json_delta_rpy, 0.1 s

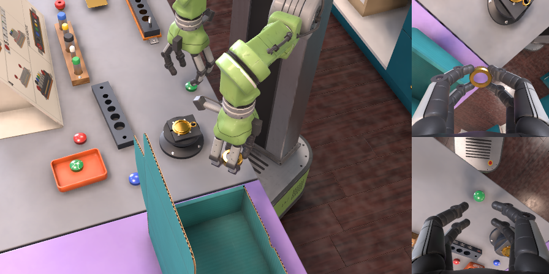R 339 45 74, 0 0 -100, -11 99 0, 41, tips 18 -28 147, 18 29 147, -18 29 146, -18 -29 146. L 495 308 117, 0 0 -100, -98 -22 0, 23, tips 19 20 146, 18 -19 146, -18 -18 145, -18 19 145. Base. Camera 1096 713 1056, -50 -39 -77, -66 75 4

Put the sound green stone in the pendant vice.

{"left": {"position": {"x": 0.5, "y": 0.1, "z": -0.3}, "grip": 0.06}}
